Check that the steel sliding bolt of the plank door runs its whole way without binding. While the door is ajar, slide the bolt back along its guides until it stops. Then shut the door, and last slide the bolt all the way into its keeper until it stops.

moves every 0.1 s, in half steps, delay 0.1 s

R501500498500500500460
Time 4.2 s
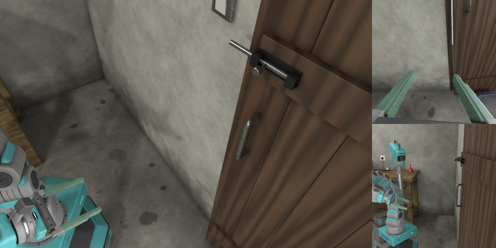C549 R446668337569536563558524422080e350627326

R505496499
R514488499501500498500
R529472498500500496500
R543454497502500492500
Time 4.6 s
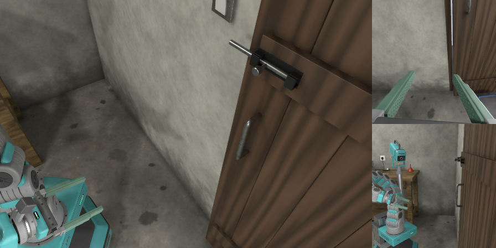C549 R448666337569535563558524422077e350626326

R558440499503500490500
R569430496503500488500
R575424494502502485500
R577422494504502484500
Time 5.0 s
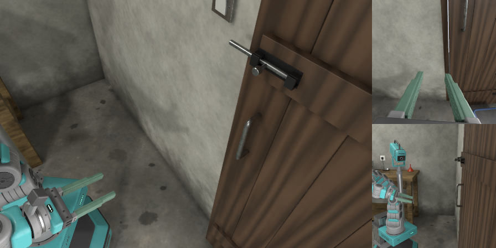C549 R461652336571529564561520423041e358622321

R579420495504502484500
R577422494503502486500
R575422497503500486500
R576420495504502484500
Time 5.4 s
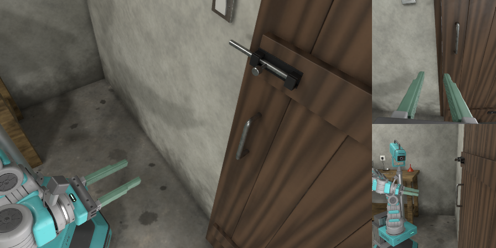C549 R477635335573521564563515424040e369617316

R577422494504502484500
R577420491504502484500
R576420493504502484500
R575420494504502484500
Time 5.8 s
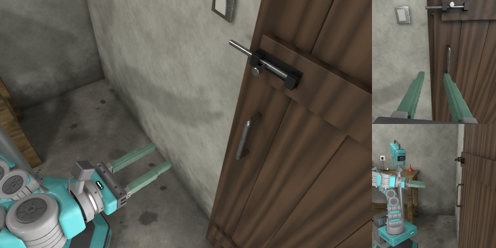C549 R494618334575512565564510424040e384614312

R575420497504502484500
R572416502504502484500
R567414508504502484500
R563414515504502484500
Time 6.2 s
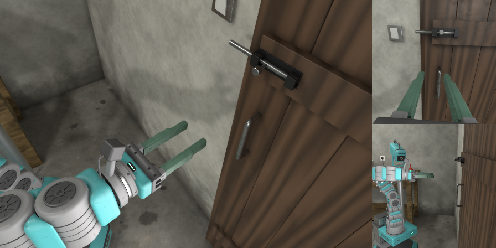C549 R510600335575504566565505424040e400611311

R553416521506502485500
R544426523505502487500
R530444520504502489500
R518462513
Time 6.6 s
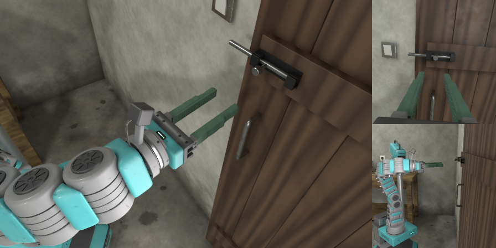C549 R521584340576496565565501424040e414609313

R509482505502500497500
hold
hold
R498496499
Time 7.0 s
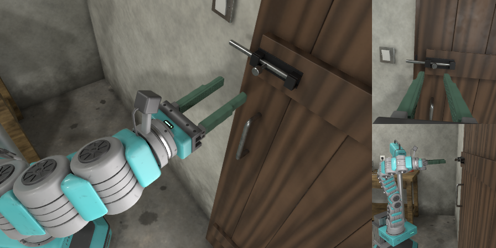C549 R523581341575494565565500424040e417609315

hold
R502498504
R508496509
R523494520501502498500
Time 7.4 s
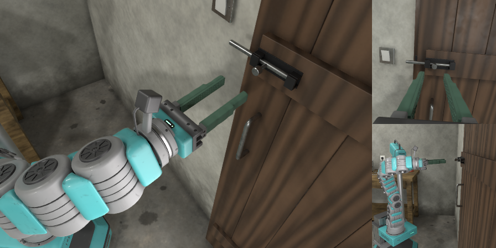C549 R524580342575493565565500424040e418609315

R538490531499502497494
R544490537
R538492534501502498500
R529494526
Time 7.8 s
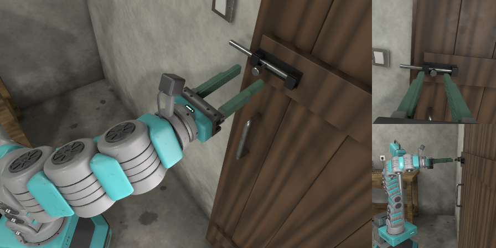C549 R532579349576493565565499424040e425609318

R520496521501500498463
R512498511
R504498505500500500500
R500496500
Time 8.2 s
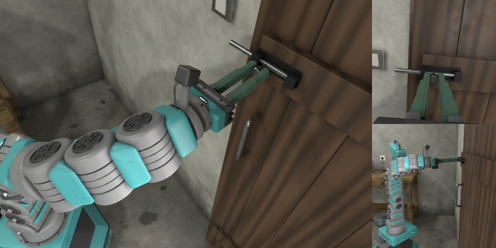C549 R536578352576492565565500424015e430610321

hold
hold
hold
R503496490
R510496483
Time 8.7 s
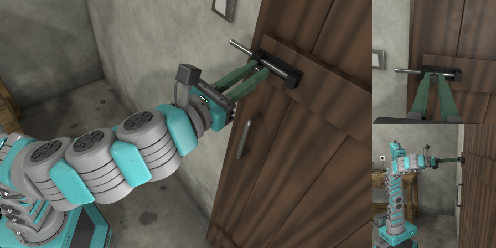C549 R536578353576493565565500424015e430610321

R519496472
R523496467
R525496464
R525496464
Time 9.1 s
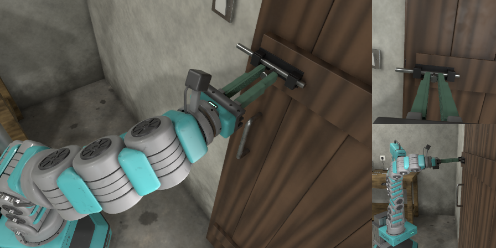C549 R540578349575493565565499424015e435612319

R522496466
R516496472
R515496474
R513496473
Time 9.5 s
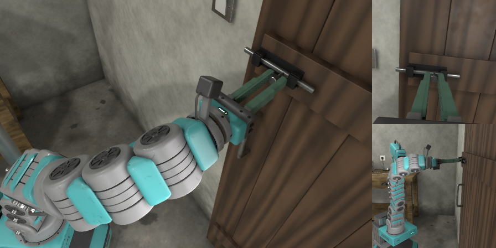C549 R543578347575494566566499425015e442616316

R512496470
hold
hold
R513496477
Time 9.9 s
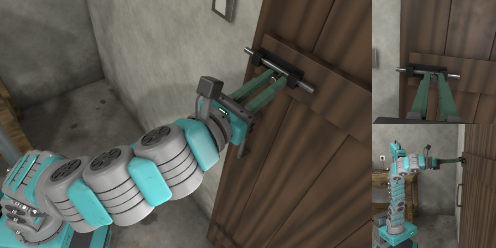C549 R542578347574494567567499426015e443616315

R517496487503510499500
R524496502503512499500
R532496516503514499500
R542496524503514499500
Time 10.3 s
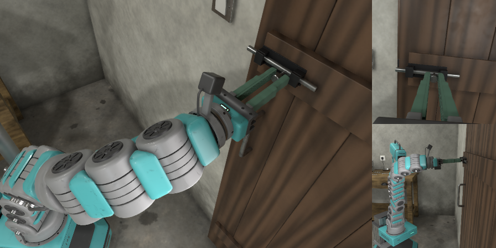C549 R545578348577494564564499423015e441615318

R544496523503514499500
R541496521503512499500
R533496514501510498500
R524496507501506498500
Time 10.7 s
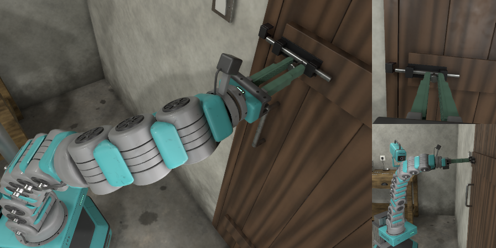C549 R554578356582493557557500418015e444613326

R518496501501506498500
R513496498
R516496500
R516496500501504498500
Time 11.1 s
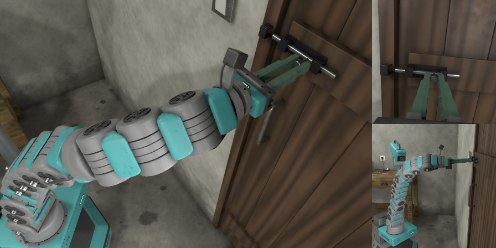C549 R556578357583493555555499417015e446614329

R516496500
hold
hold
R509496505
R501496510
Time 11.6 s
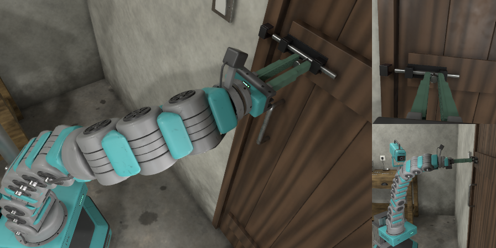C549 R556578358583493555555499416015e446614329

R495496518
R487496527
R480496535500500500500
R477496540
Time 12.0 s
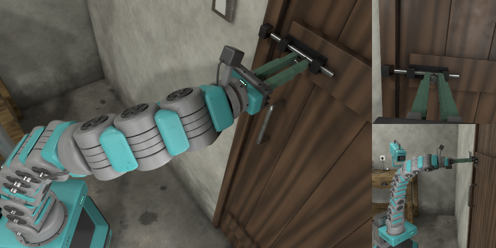C549 R555578359584492553553500415015e443612331

R477496540
R479496536
R484496532
R487498527
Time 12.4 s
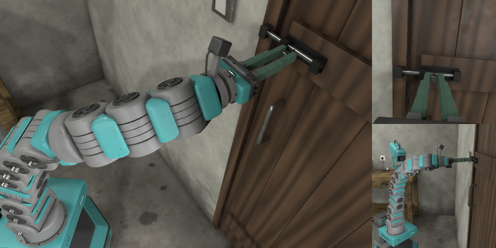C549 R552578365585492553553500415015e437609335

R489498524
hold
hold
R493496512
R496496502500498500519
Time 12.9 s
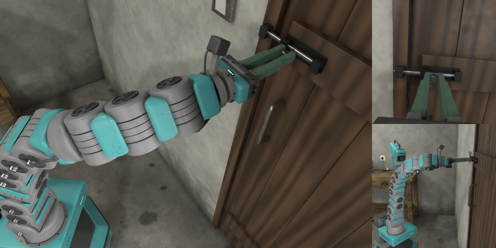C549 R552578365585492552553500415015e436608336

R497496501
R497496501
hold
R500498493
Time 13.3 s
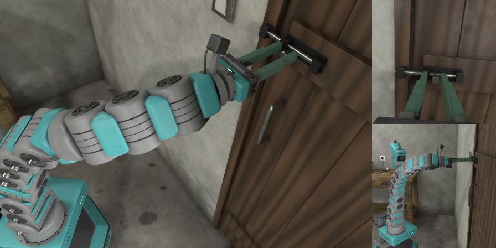C549 R551578366584492553553500415032e437609336

hold
hold
R491498495
R481498489
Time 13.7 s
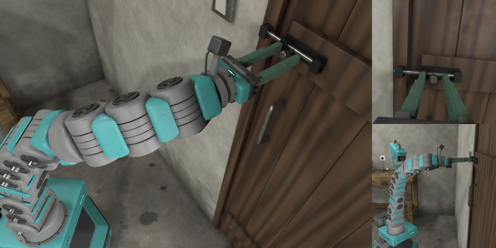C549 R552578364584492553553500415034e437609335

R466498483
R455502474500500500540
R445506466499498502540
R440504461499498502540
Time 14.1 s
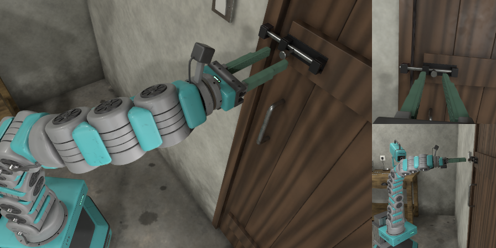C549 R544579360584492553553500415034e430607333

R440504461499500502540
R451506469499500502534
R464500479
R477500487
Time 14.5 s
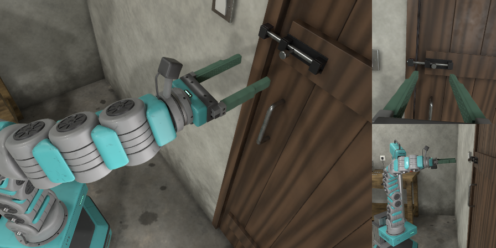C549 R532580353584492553553500416069e418606327

R491502492
hold
hold
hold
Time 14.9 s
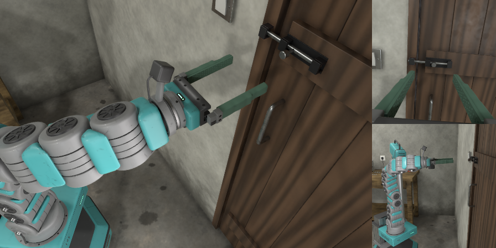C549 R531580351584492553554500416080e415606326

hold
hold
hold
R497496498
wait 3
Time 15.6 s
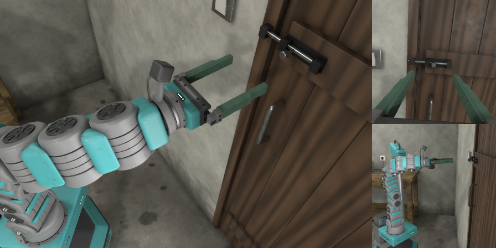C549 R531580351584493553554500416080e415606326

hold
hold
hold
hold
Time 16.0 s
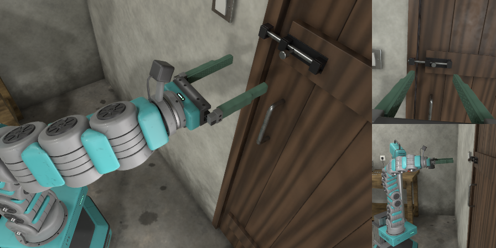C549 R531580351584493553554500416080e415606326

hold
hold
hold
hold
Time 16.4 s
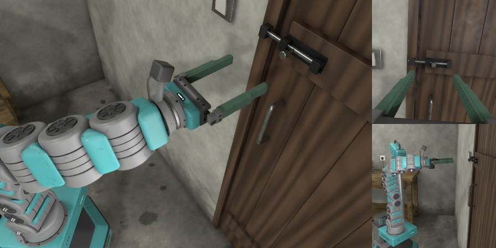C549 R531580351584493553554500416080e415606326

hold
hold
hold
hold
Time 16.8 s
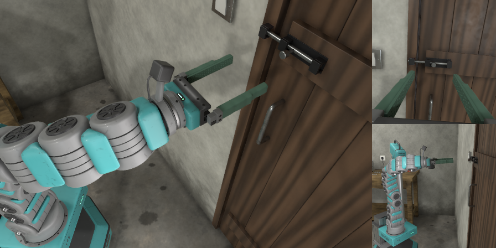C549 R531580351584493553554500416080e415606326

done
